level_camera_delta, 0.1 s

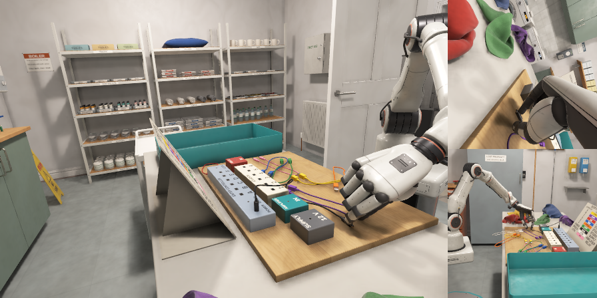R 302 345 516, -31 86 40, -88 -10 -47, 9, tips 21 46 177, 22 89 178, 9 63 103, -14 58 92, -31 57 83. Base. Camera 388, -2 29 96, 100 6 0

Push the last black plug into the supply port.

R502502500500500499501t500500500i500500500m500499501r500499501l500499501 B500500500
